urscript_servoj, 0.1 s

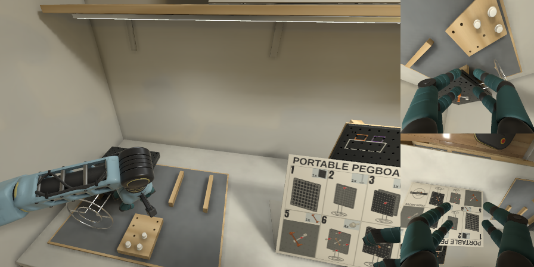R joints 137 74 -114 138 -79 81 134, 382 -213 1155, 32 11 -94, -32 95 0, 55, tips 19 -36 131, 19 35 131, -19 36 131, -19 -36 131. L joints 38 71 -46 131 49 -105 21, 405 349 1004, 22 40 -89, -89 46 -1, 20, tips 19 18 131, 19 -18 131, -19 -18 131, -19 18 131. Torso joints 767. Base. Head 21 34. Camera 135 32 1486, 77 30 -57, 36 -93 0
servoj([2.3907, 1.2909, -1.9840, 2.4069, -1.3872, 1.4195, 2.3412]) # right
rq_move(129) # right
set_thumb([0.019, -0.036, 0.131]) # right
set_index([0.019, 0.035, 0.131]) # right
set_middle([-0.019, 0.036, 0.131]) # right
set_ring([-0.019, -0.036, 0.131]) # right
servoj([0.6657, 1.2413, -0.8060, 2.2917, 0.8602, -1.8376, 0.3719]) # left
rq_move(209) # left
set_thumb([0.019, 0.018, 0.131]) # left
set_index([0.019, -0.018, 0.131]) # left
set_middle([-0.019, -0.018, 0.131]) # left
set_ring([-0.019, 0.018, 0.131]) # left
set_torso([0.767])
set_base([0.000, 0.000, 0.0000])
set_head([0.3695, 0.5994])

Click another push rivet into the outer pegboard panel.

servoj([2.3902, 1.2916, -1.9845, 2.4079, -1.3888, 1.4185, 2.3416]) # right
rq_move(128) # right
set_index([0.019, 0.036, 0.131]) # right
set_middle([-0.019, 0.035, 0.131]) # right
set_ring([-0.019, -0.035, 0.131]) # right
servoj([0.6003, 1.1738, -0.9151, 2.3611, 0.7652, -1.8773, 0.5887]) # left
set_middle([-0.019, -0.018, 0.132]) # left
set_head([0.3680, 0.6000])
